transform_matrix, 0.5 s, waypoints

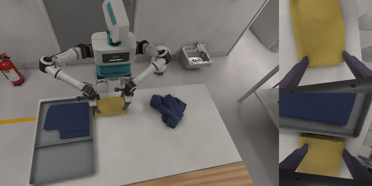R 414 -174 38, -13 16 -98, -99 0 13, 102. L 417 19 37, -12 -15 -98, -99 0 12, 101. Base. Camera 1085 -119 1194, -53 20 -83, 21 97 11
right matrix: -0.019 -0.992 -0.125 0.414 -0.987 -0.001 0.160 -0.174 -0.159 0.127 -0.979 0.038; gripper: 0.102
left matrix: 0.017 -0.992 -0.123 0.417 -0.989 0.001 -0.148 0.019 0.147 0.124 -0.981 0.037; gripper: 0.101
base: 0.000 0.000 0.000

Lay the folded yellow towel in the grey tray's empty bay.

right matrix: -0.003 -1.000 -0.021 0.396 -0.988 0.000 0.157 -0.175 -0.157 0.021 -0.987 0.043; gripper: 0.052
left matrix: 0.002 -1.000 -0.019 0.399 -0.988 0.001 -0.152 0.019 0.152 0.019 -0.988 0.042; gripper: 0.052
